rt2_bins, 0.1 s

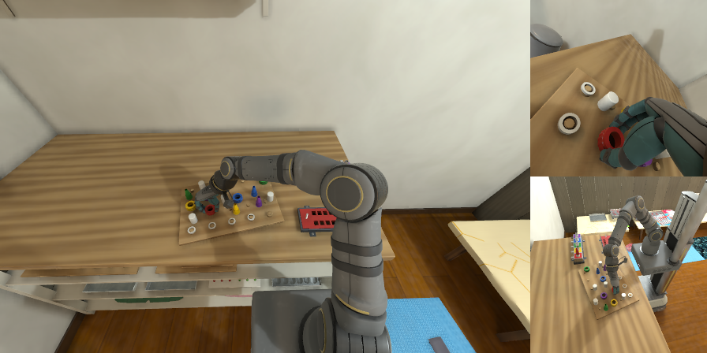R 412 335 28, 0 0 -100, 11 99 0, 27, tips 12 18 105, 20 56 106, 6 58 105. Base. Camera 21 157 584, 70 -2 -72, -3 -100 0

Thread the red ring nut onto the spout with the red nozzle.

0 132 121 137 128 128 128 218 129 129 127 128 128 128 128 128 128 128 128 128
